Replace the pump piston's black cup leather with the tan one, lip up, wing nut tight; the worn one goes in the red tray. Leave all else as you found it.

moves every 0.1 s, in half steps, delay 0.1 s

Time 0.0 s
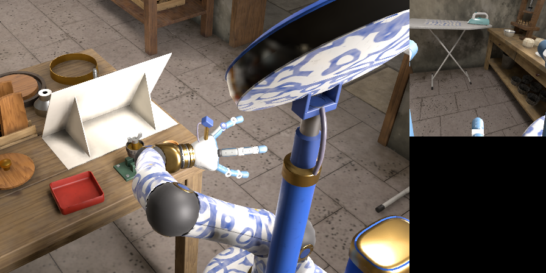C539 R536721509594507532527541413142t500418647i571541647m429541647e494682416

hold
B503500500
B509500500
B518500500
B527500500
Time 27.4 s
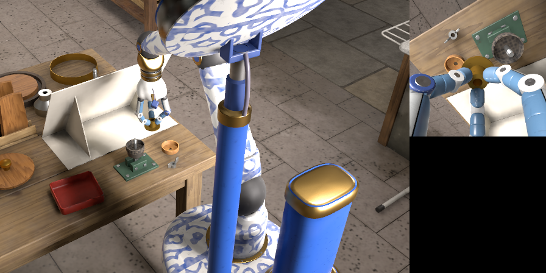C539 R475749576500600500406499535018t500484645i514508645m485508645e512655511

R609514539
R599536535499500499500
R576566530
R550594520
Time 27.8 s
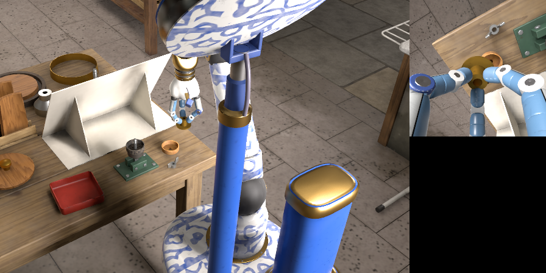C539 R498755584500600500406500534017t500484645i514508645m485508645e519655514

R531602510
R521594506
R514576505
R507558501
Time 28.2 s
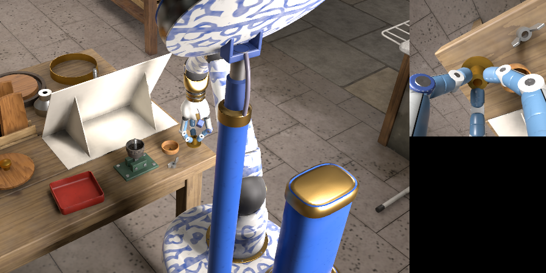C539 R505776587500600499406500535017t500484645i514508645m485508645e519661525

R503544500
R500536500
R500526500
hold
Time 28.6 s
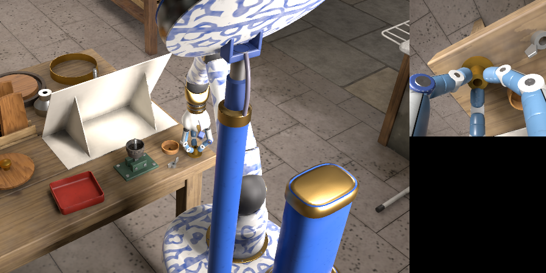C539 R505786587500600500406500535017t500484645i514508645m485508645e518665531

Ri484492491
hold
hold
R500500500t500506497i491496496m509495496
Rt500499500i500499500m501500500
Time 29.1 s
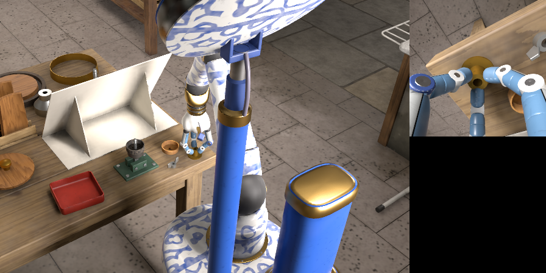C539 R505787587500600500406500535017t500484645i514508645m485508645e517666532

Ri501500500m499500500
Rt500499500i501501500m499501500
Rt500498500i502501500m498501500
Rt500497500i502501500m498501500
Rt500490500i508505500m492505500
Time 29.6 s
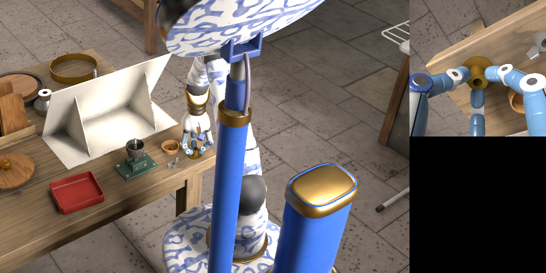C539 R505787587500600500406500535023t500481646i517509646m482510646e517666532

Rt500486500i513508500m488507500
Rt500482501i516510501m484510501
Rt500484501i515509501m486508501
hold
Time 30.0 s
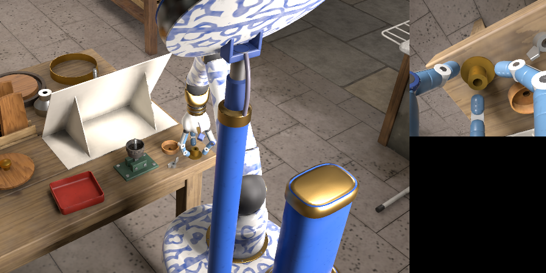C539 R505787587500600500406500535054t500465646i530517647m470517647e517666532

Rm495503500
hold
hold
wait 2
R500488500
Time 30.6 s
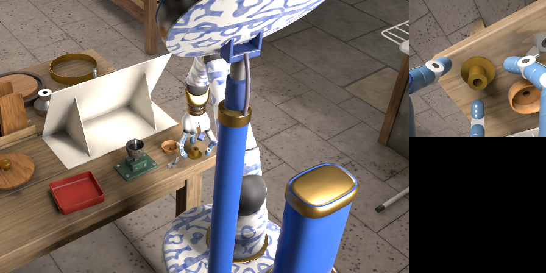C539 R505787587500600500406500535070t500457647i537521647m463521647e517666532

R500468500
R496448499
R493434496
R486418495
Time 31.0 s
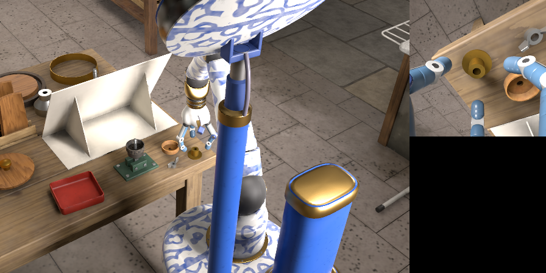C539 R505778587500600500406500535070t500457647i537521647m463521647e518663528

R476402491
R454404485
R431420474
R408448466
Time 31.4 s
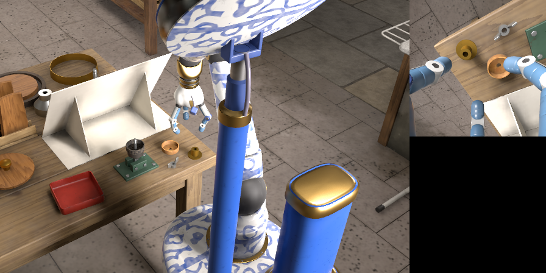C539 R497759584500600500406500535070t500457647i537521647m463521647e519656518

R394478461
R385496458
R384502457
R397510461
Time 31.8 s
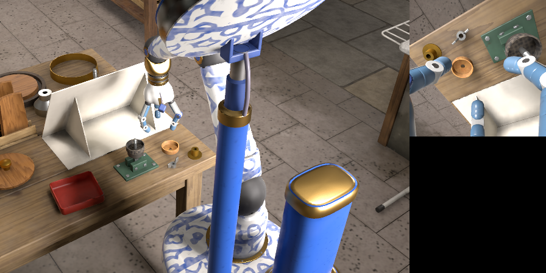C539 R474754575500600500406501535070t500457647i537521647m463521647e513655513

R421526470501500501500e459516500
R451544482
R478558491
R494560497
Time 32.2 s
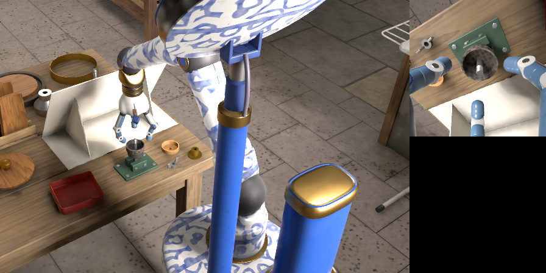C539 R459761569500600500406500535070t500457647i537521647m463521647e504659514

R500552500
R503534500
hold
R501502499
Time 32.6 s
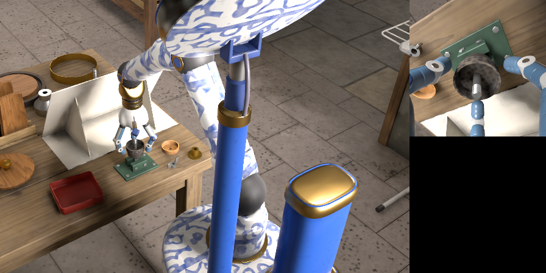C539 R459771569500600500406500535070t500457647i537521647m463521647e501662517

hold
hold
Rt500505500i495497500m505497500
hold
Rt500506500
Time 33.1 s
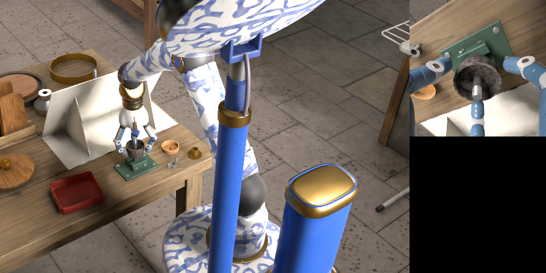C539 R459771569500600500406500535066t500459647i535520647m464520647e501662517

Rt500506500i495497500m505497500
Rt500506500i495497500m505497500
Rt500506500i495497500m505497500
Rt500501499i499499499m501499499
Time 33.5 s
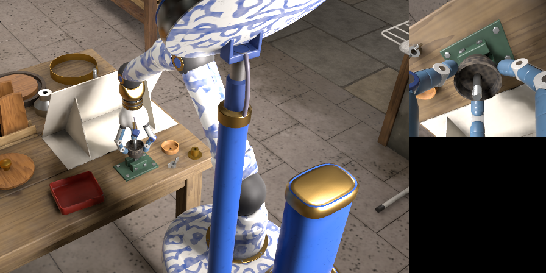C539 R459771569500600500406500535054t500466647i530517647m469518647e501662517

Rt500507498i492495497m508495497
Rt500512496i485491494m515491494
Rt500517494i480489492m520489492
R500488500
R500470500t500515495
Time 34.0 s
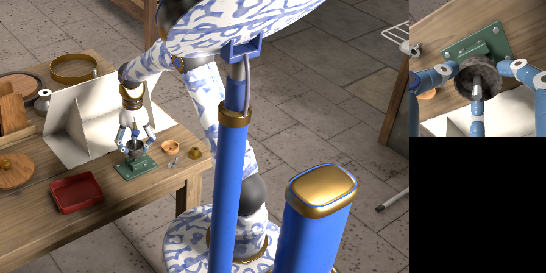C539 R459770569500600500406500535051t500468646i529517646m470517646e501662517

R500450500
R500436500
R494432495500498500500
R484434482501492501500
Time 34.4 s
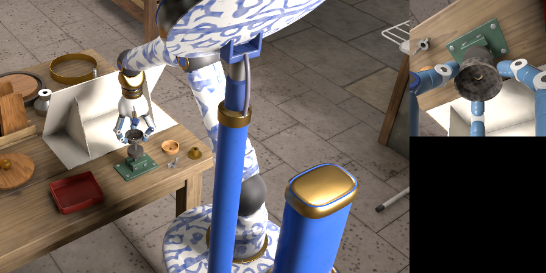C539 R459759569500600501406499534051t500468646i529517646m470517646e504659514

R466446460504484504500
R444460434507476507500
R431474416510468510500
R426486409510464512500
